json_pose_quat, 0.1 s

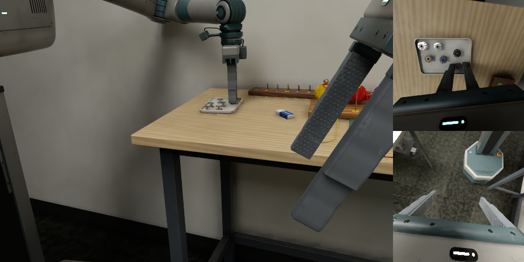R 639 -368 142, -47 2 -88, 8 100 -2, 128. L 513 403 20, 0 0 -100, -1 100 0, 26. Base. Camera 593 -671 289, -18 93 -33, 98 17 -6
{"right": {"position": [0.639, -0.368, 0.142], "rotation": [0.242, -0.042, -0.969, -0.001], "gripper": 0.128}, "left": {"position": [0.513, 0.403, 0.020], "rotation": [0.001, -0.003, 1.000, -0.001], "gripper": 0.026}, "base": [0.000, 0.000, 0.000]}

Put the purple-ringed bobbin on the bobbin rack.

{"left": {"position": [0.513, 0.402, 0.020], "gripper": 0.022}}
